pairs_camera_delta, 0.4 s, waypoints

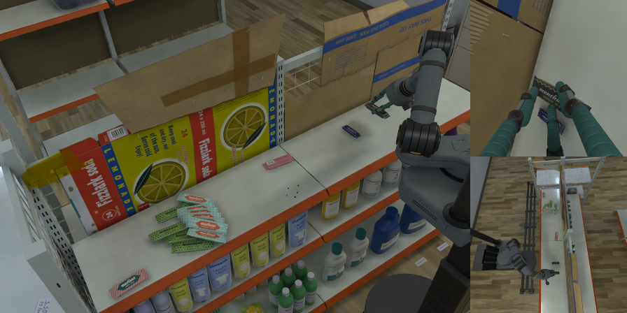R 597 -209 1796, -25 24 94, 97 9 24, 38. Base. Camera 1227, -7 -72 -69

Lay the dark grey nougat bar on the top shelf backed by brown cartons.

position x=-1 y=+0 z=-2 rotation rx=+0.1 ry=+0.1 rz=-0.1 grip=-1 | base forward=+0 left=-32 turn_left=+0.0
